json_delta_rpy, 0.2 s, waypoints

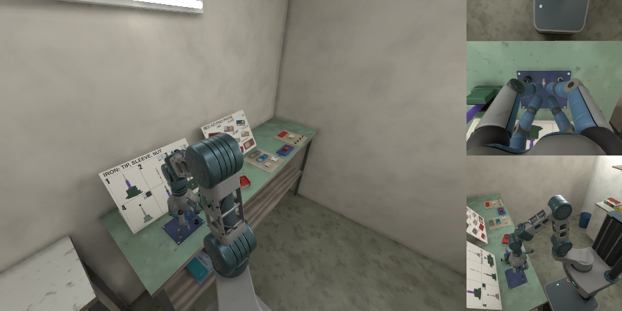R 475 -121 87, 0 0 -100, 68 73 0, 17, tips 0 -18 158, 18 0 158, 0 18 158, -18 0 158. Base. Camera 0 98 733, 56 -61 -56, -74 -68 0

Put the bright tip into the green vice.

{"arm": {"position": {"x": -0.4, "y": -0.3, "z": -8.4}, "rotation": {"roll": -0.1, "pitch": 0.0, "yaw": 0.0}, "index": {"index_x": 0.3, "index_y": 0.0, "index_z": 0.0}, "middle": {"middle_x": 0.0, "middle_y": -0.1, "middle_z": 0.0}, "ring": {"ring_x": -0.4, "ring_y": 0.0, "ring_z": 0.0}}}
